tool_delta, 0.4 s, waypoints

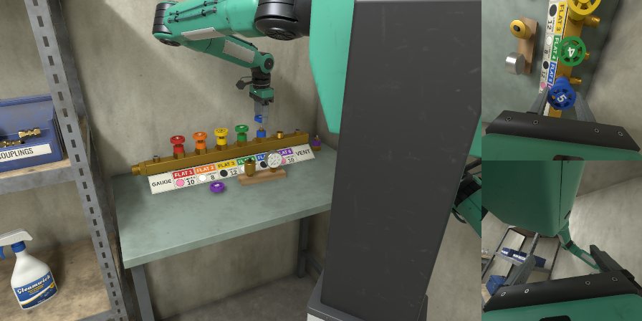R 326 277 664, -75 -60 28, 58 -41 70, 110. L 67 429 1212, 0 100 0, -40 0 92, 49. Base. Camera 609, -1 45 89, 100 2 0

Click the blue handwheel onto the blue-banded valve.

R500500500500500500500 L499501504500500500490 B500500500
